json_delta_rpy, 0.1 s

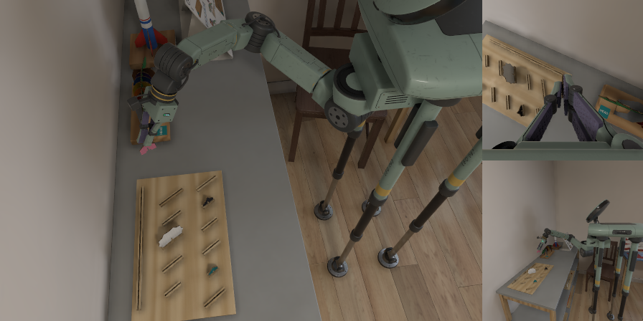R 798 32 214, 44 22 -87, 44 -90 -1, 2. Base. Camera 596 688 1065, -4 -55 -84, -99 11 -2

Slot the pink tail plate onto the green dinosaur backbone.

{"arm": {"position": {"x": 3.6, "y": -22.2, "z": 7.6}, "rotation": {"roll": -0.2, "pitch": 0.2, "yaw": -3.0}, "grip": 0.00}}
